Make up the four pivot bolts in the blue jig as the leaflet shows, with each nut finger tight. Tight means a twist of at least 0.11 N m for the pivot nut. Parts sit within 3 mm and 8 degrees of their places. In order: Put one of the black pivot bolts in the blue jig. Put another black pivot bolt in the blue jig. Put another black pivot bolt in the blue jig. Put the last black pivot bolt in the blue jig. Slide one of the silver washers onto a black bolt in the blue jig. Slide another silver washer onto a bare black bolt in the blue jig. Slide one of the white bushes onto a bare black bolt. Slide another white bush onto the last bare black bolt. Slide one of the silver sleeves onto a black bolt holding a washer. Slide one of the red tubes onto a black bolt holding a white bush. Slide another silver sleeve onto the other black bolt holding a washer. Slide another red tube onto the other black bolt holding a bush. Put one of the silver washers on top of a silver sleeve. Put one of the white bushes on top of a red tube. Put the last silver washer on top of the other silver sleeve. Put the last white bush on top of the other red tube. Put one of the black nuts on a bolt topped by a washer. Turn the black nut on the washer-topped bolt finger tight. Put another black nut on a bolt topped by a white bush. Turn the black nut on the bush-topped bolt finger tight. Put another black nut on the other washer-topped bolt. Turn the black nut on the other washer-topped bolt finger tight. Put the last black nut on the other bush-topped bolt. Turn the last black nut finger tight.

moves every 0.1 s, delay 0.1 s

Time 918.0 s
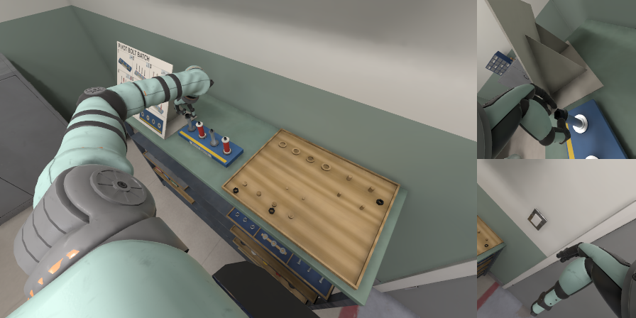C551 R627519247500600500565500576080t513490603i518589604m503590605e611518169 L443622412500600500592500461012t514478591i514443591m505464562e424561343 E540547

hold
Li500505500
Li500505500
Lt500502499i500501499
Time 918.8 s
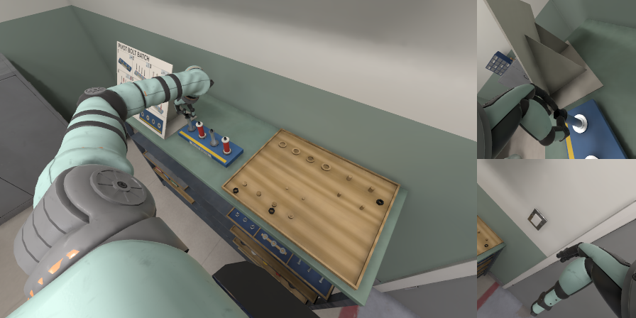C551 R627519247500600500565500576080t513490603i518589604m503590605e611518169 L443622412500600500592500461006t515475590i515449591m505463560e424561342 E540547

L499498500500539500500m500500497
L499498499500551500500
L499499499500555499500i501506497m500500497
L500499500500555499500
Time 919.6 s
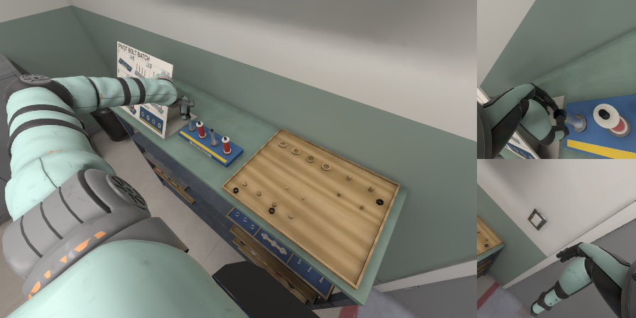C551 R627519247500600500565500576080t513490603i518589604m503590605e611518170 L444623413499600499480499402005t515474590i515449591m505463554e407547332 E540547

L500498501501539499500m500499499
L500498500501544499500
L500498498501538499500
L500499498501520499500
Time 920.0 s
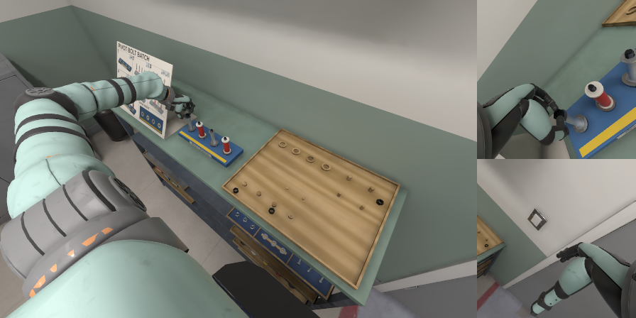C551 R627519247500600500565500576080t513490603i518589604m503590605e611518169 L444622413499600500427500431006t515474591i515449591m505463553e407559332 E540547

hold
hold
hold
Lt501496498i501504498
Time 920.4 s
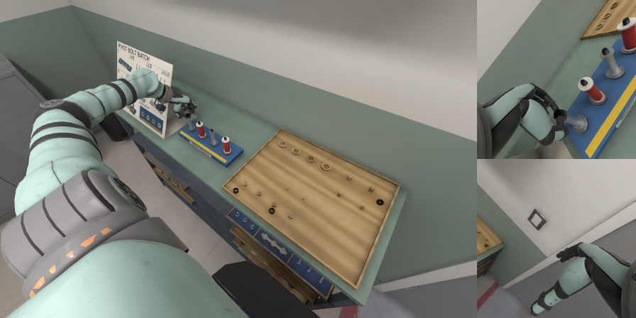C551 R627519247500600500565500576080t513490603i518589604m503590605e611518169 L444622413500600501420500440006t515474591i515449591m505462553e408561332 E540547

Lt500499500i500501500
Lt500501500i500499500
Lt500502500i500498500
Lt500503501i500498500
Lt500503501i500497500
Lt499503500
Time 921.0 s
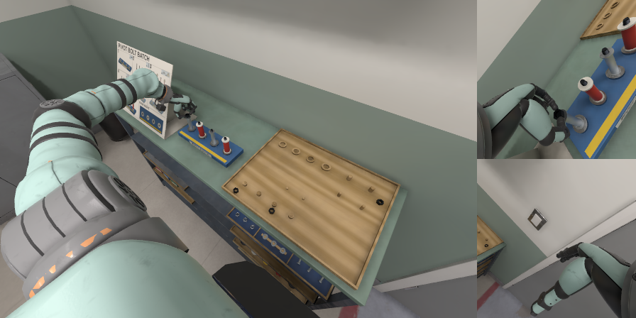C551 R627519247500600500565500576080t513490603i518589604m503590605e611518169 L444623413500600501420500439011t515478591i515446591m505462553e408561332 E540547

Lt499501499i499497500m500501504
Lt500500499m500501506
Lm500501506
L500498499500492500500i500499500m500500505
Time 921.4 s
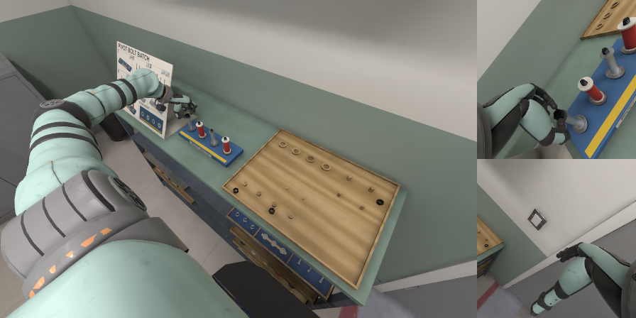C551 R627519247500600500565500576080t513490603i518589604m503590605e611518169 L444623413500600501420500439012t514479590i514444591m505464558e408561332 E540547

L499498499499472501500m500500504
L500498499499458501500
L500498497501458499500
L500497497501461499500
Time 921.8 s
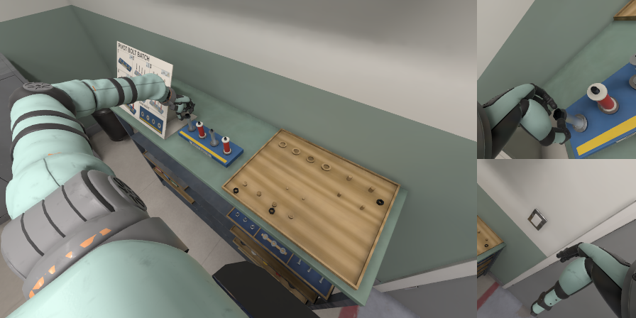C551 R627519247500600500565500576080t513490603i518589604m503590605e611518169 L443623413499600499462499408013t514479590i514443591m505464562e407548332 E540547

L500498498500460500500
L499498500500454500500
L499497501501448500500
L499497500501445501500
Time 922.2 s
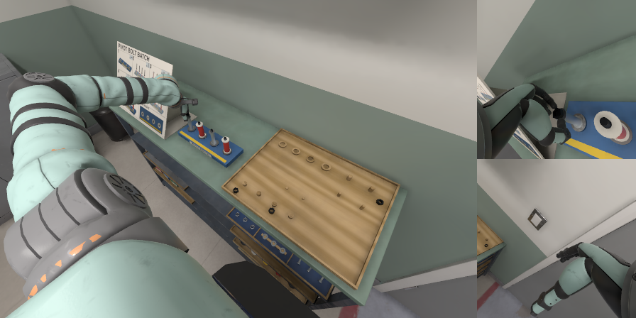C551 R627519247500600500565500576080t513490603i518589604m503590605e611518169 L443623413501600499530499405013t514479590i514443591m505464562e410550334 E540547

L499498499501445501500
L500498498500446501500
L501498497499453502500
L502498497499474502500
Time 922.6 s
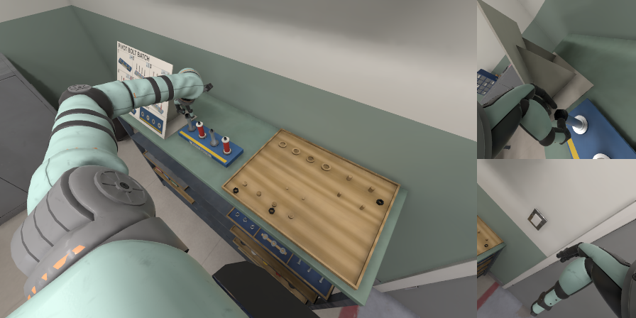C551 R627519247500600500565500576080t513490603i518589604m503590605e611518169 L443622413501600500589500455013t514479590i514443591m505464562e422560342 E540547

L501499498499492501500
hold
hold
L499498498500500500500
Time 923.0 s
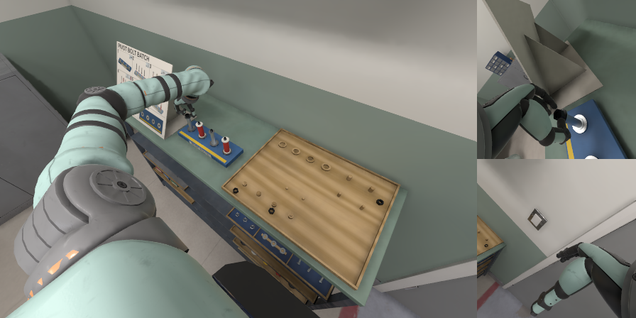C551 R627519247500600500565500576080t513490603i518589604m503590605e611518169 L443622412500600500592500461013t514479590i514443591m505464562e424561343 E540547

Lt500499500i500501500
L500499499t500495500i500505500
hold
Li500505500
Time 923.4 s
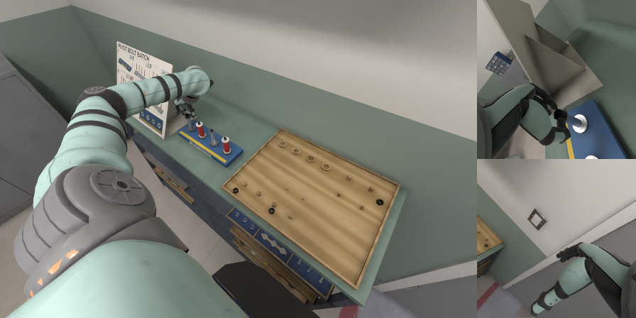C551 R627519247500600500565500576080t513490603i518589604m503590605e611518169 L443622412500600500592500461008t514475591i515446592m505464562e424561343 E540547

Li500505500
Lt500502499i500501499
Lt500499498i501503498m500500499
Lt500495497i501505497m500500497
